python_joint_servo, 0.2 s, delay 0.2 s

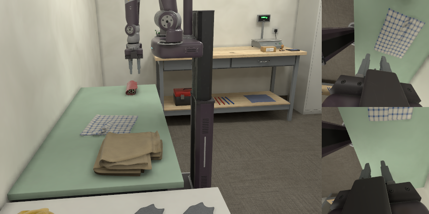R joints -19 -3 54 122 0 6 -71, 255 -123 447, 1 0 -100, 100 0 1, 32. L joints -18 7 44 129 -1 1 109, 249 126 444, -1 0 -100, 100 0 -1, 32. Torso joints 934. Base. Camera 198 1669 759, -5 -95 -32, -100 6 -2
right.servo_j([-0.325, -0.044, 0.950, 2.125, -0.005, 0.104, -1.241])
right.gripper.move(0.032)
left.servo_j([-0.321, 0.118, 0.764, 2.250, -0.020, 0.018, 1.910])
left.gripper.move(0.032)
torso.move(0.934)
base.move(0.000, 0.000, 0.000)

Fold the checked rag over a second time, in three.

right.servo_j([-0.342, -0.042, 0.948, 2.119, -0.031, 0.111, -1.198])
left.servo_j([-0.300, 0.114, 0.770, 2.249, 0.034, 0.018, 1.836])
base.move(0.003, 0.017, -0.014)
